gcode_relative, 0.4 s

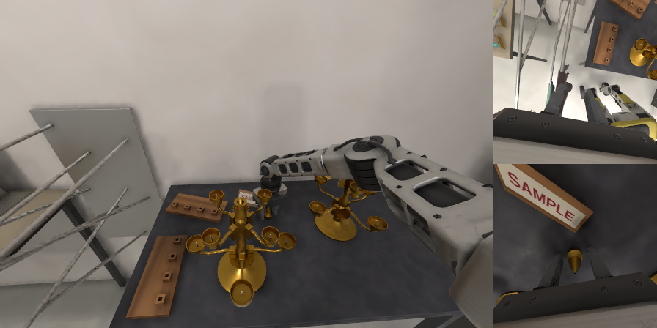R 552 -283 20, 0 0 -100, 9 -100 0, 47. L 335 297 370, 19 -7 -98, -34 -94 0, 38. Base. Head -21 33. Camera 123 -32 556, 78 -30 -54, -36 -93 0

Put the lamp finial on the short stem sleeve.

T1 G91 G1 X0.1 Y0.1 Z-4.2
